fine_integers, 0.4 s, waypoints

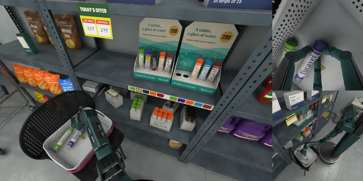R 453 427 132, 5 21 -98, -15 -96 -22, 32, tips 0 -29 159, 20 11 152, -19 11 152. Base. Head 9 43. Camera 112 13 851, 73 12 -68, 16 -99 0
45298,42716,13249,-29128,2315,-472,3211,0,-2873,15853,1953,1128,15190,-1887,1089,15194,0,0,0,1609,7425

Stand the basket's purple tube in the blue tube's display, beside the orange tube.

45806,41168,23399,-28954,2304,-662,1738,0,-1292,15401,1174,697,14842,-982,517,14791,0,0,0,1602,7431
